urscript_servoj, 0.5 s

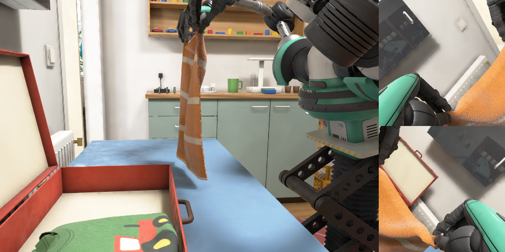R joints 22 134 21 120 128 -36 18, 491 -170 425, 27 13 -95, 87 40 30, 0, tips 15 45 123, 22 55 127, 5 40 121, -13 47 121, -28 49 109. L joints 107 39 -49 118 69 -92 47, 492 49 429, 28 -13 -95, -87 39 -31, 0, tips 15 -39 125, 22 -53 127, 5 -51 127, -13 -47 122, -28 -49 109. Torso joints 159. Base. Camera 617 819 304, -13 -98 -17, -99 13 1
servoj([0.3823, 2.3373, 0.3660, 2.0957, 2.2326, -0.6302, 0.3089]) # right
rq_move(255) # right
set_thumb([0.015, 0.045, 0.123]) # right
set_index([0.022, 0.055, 0.127]) # right
set_middle([0.005, 0.040, 0.121]) # right
set_ring([-0.013, 0.047, 0.121]) # right
set_little([-0.028, 0.049, 0.109]) # right
servoj([1.8697, 0.6792, -0.8591, 2.0511, 1.1958, -1.6085, 0.8252]) # left
rq_move(255) # left
set_thumb([0.015, -0.039, 0.125]) # left
set_index([0.022, -0.053, 0.127]) # left
set_middle([0.005, -0.051, 0.127]) # left
set_ring([-0.013, -0.047, 0.122]) # left
set_little([-0.028, -0.049, 0.109]) # left
set_torso([0.159])
set_base([0.000, 0.000, 0.0000])

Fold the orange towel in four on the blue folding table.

servoj([0.3217, 2.4488, 0.4443, 2.0914, 2.2428, -0.5689, 0.4101]) # right
set_thumb([0.021, 0.081, 0.101]) # right
set_index([0.018, 0.029, 0.114]) # right
set_middle([0.005, 0.036, 0.119]) # right
servoj([1.8231, 0.7888, -0.7945, 2.0716, 1.2524, -1.5869, 0.7434]) # left
set_thumb([0.021, -0.080, 0.101]) # left
set_index([0.018, -0.025, 0.113]) # left
set_middle([0.005, -0.038, 0.119]) # left
set_ring([-0.013, -0.048, 0.121]) # left
set_base([-0.003, -0.037, 0.0012])
